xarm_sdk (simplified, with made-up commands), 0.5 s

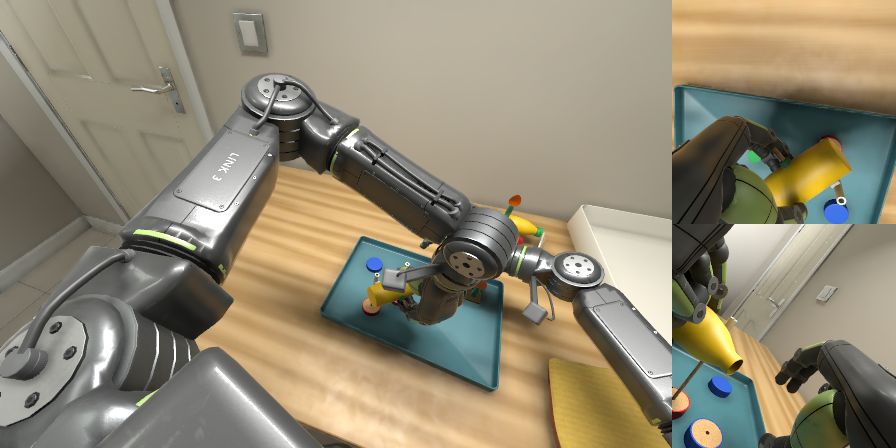R 523 116 887, 1 65 -76, -1 76 65, 50, tips 15 14 124, 24 79 125, 6 79 125, -10 40 66, -21 39 60. L 394 130 905, 42 65 -63, 32 55 77, 36, tips 15 -21 124, 24 -71 125, 6 -72 125, -10 -43 56, -22 -42 51. Base. Camera 89 50 1349, 57 44 -70, 61 -79 0
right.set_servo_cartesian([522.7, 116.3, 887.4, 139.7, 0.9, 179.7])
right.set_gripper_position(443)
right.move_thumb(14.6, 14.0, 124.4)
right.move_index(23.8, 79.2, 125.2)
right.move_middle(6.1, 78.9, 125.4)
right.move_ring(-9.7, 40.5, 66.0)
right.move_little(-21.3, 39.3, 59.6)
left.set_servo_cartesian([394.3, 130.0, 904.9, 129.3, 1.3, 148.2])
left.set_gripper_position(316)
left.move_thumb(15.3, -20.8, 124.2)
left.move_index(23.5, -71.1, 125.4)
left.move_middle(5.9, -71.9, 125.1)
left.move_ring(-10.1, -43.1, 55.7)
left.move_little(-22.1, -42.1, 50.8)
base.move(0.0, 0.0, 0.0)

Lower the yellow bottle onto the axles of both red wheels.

right.set_servo_cartesian([522.7, 116.4, 887.4, 139.7, 0.9, 179.7])
right.set_gripper_position(446)
right.move_thumb(14.6, 13.8, 124.4)
right.move_index(24.1, 79.5, 125.3)
right.move_middle(6.0, 79.1, 125.4)
right.move_little(-21.1, 39.3, 59.7)
left.set_servo_cartesian([395.4, 130.7, 903.3, 133.2, 1.6, 146.3])
left.set_gripper_position(186)
left.move_thumb(16.9, -41.8, 119.2)
left.move_index(22.8, -59.8, 123.0)
left.move_middle(5.9, -63.2, 122.2)
left.move_ring(-10.2, -43.4, 55.5)
left.move_little(-21.5, -41.6, 51.2)
base.move(0.0, 0.1, 0.0)
